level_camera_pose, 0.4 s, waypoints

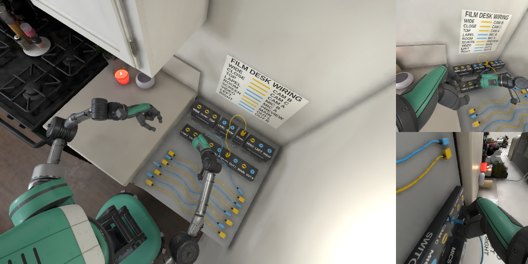R 111 970 331, 39 69 62, -84 0 53, 1, tips 16 36 124, 16 59 125, 7 45 62, -10 44 56, -22 42 51. L -107 766 321, 55 75 -37, -55 -1 -84, 15, tips 15 -26 124, 15 -68 125, 6 -43 74, -10 -40 66, -22 -39 60. Base. Camera 1028, 8 93 36, 100 -8 0
R528743333539569562416500553001t500500500i500500500m500500500r500500500l500500500 L473691330555575463445499416015t500500500i500500500m500500500r500500500l500500500 B500500500

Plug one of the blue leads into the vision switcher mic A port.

R528739333539568562415500553005t500497499i500502499l500499500 L473691330555575463445499416016t500500501i499500500l501500499
